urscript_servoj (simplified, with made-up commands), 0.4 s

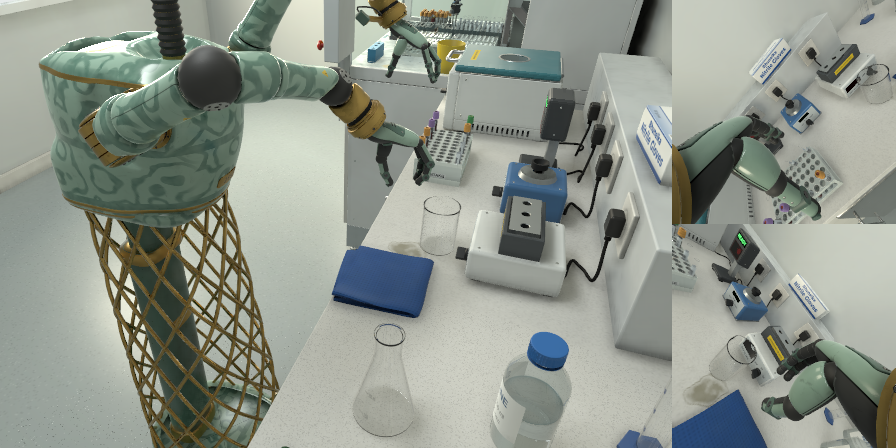R joints 122 14 65 98 -104 -49 73, 462 24 188, 12 5 -99, 92 38 13, 34, tips 13 16 104, 18 63 105, 3 63 105. L joints 152 -2 -58 98 66 -58 -82, 391 366 259, 0 0 -100, -100 0 0, 81, tips 13 10 103, 18 -89 104, 3 -89 105. Torso joints 766. Camera 612 -717 582, -29 79 -55, 94 34 0
right: servoj([2.1368, 0.2469, 1.1260, 1.7038, -1.8205, -0.8498, 1.2658])
right: rq_move(146)
right: set_thumb([0.013, 0.016, 0.104])
right: set_index([0.018, 0.063, 0.105])
right: set_middle([0.003, 0.063, 0.105])
left: servoj([2.6537, -0.0359, -1.0115, 1.7156, 1.1506, -1.0175, -1.4340])
left: rq_move(0)
left: set_thumb([0.013, 0.010, 0.103])
left: set_index([0.018, -0.089, 0.104])
left: set_middle([0.003, -0.089, 0.105])
set_torso([0.766])

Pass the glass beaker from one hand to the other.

right: servoj([1.9556, -0.0162, 1.0891, 1.3863, -1.9056, -0.7056, 1.2331])
right: rq_move(141)
right: set_thumb([0.013, 0.015, 0.105])
right: set_middle([0.003, 0.064, 0.105])
left: servoj([2.6570, -0.0418, -1.0113, 1.7205, 1.1503, -1.0185, -1.4327])
